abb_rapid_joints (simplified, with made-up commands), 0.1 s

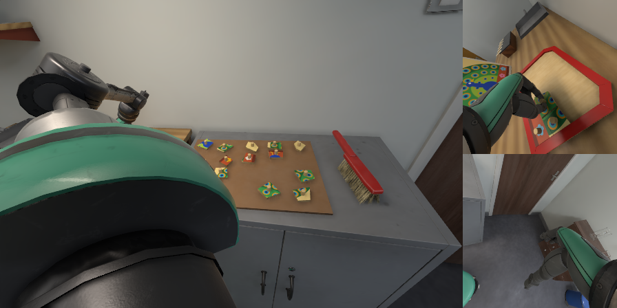R joints 108 96 -58 138 -82 94 -138, 320 -300 1205, 0 0 -100, 100 0 0, 96, tips 15 -12 123, 21 106 124, 4 106 125, -13 107 122, -28 104 102. L joints 41 108 -88 52 93 -63 98, 23 870 941, -2 1 -100, 81 -58 -2, 0, tips 15 -36 125, 16 -59 126, 6 -44 66, -10 -42 59, -22 -41 53. Torso joints 287. Base. Head 60 35. Camera 80 77 1356, 36 71 -60, 86 -50 -7
T_ROB_R: MoveAbsJ [108.3,96.0,-58.2,137.6,-82.0,94.4,-137.6], v10, fine, tool0;
T_ROB_R: g_MoveTo 96.0;
T_ROB_R: Set_thumb [15.0,-12.1,123.1];
T_ROB_R: Set_index [21.1,105.7,124.2];
T_ROB_R: Set_middle [4.0,106.3,125.3];
T_ROB_R: Set_ring [-12.5,106.7,121.6];
T_ROB_R: Set_little [-28.1,104.4,102.2];
T_ROB_L: MoveAbsJ [41.2,107.8,-87.7,52.2,93.2,-62.9,97.9], v10, fine, tool0;
T_ROB_L: g_MoveTo 0.0;
T_ROB_L: Set_thumb [15.0,-36.3,124.6];
T_ROB_L: Set_index [15.7,-58.5,126.1];
T_ROB_L: Set_middle [6.3,-44.0,66.2];
T_ROB_L: Set_ring [-9.8,-42.0,59.1];
T_ROB_L: Set_little [-21.7,-40.5,53.2];
Set_torso [287.1];
Set_base [0.0,0.0,0.0];
Set_head [60.1,34.7];

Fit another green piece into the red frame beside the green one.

T_ROB_R: Set_thumb [14.9,-12.0,123.1];
T_ROB_R: Set_index [21.1,105.6,124.3];
T_ROB_R: Set_ring [-12.6,106.7,121.6];
T_ROB_L: MoveAbsJ [41.1,108.0,-88.0,53.2,93.1,-62.5,98.6], v40, fine, tool0;
T_ROB_L: Set_thumb [16.3,-44.1,122.2];
T_ROB_L: Set_index [16.8,-51.4,124.0];
T_ROB_L: Set_middle [6.2,-43.9,66.0];
T_ROB_L: Set_ring [-10.0,-41.3,59.0];
T_ROB_L: Set_little [-21.5,-40.6,53.1];
Set_head [60.0,34.7];
